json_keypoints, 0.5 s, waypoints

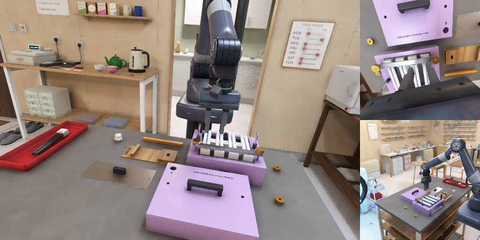R 522 92 1029, -1 -1 -100, 15 -99 1, 34. Base. Camera 1094 84 1290, -91 -16 -39, -20 98 6
{"arm": {"points": [522.9, 93.3, 1149.5, 518.1, 118.9, 1029.3, 526.3, 65.9, 1029.6]}, "base": [0.0, 0.0, 0.000]}

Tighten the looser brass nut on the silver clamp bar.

{"arm": {"points": [522.0, 142.7, 1151.7, 496.6, 152.1, 1031.8, 545.9, 130.9, 1031.7]}}
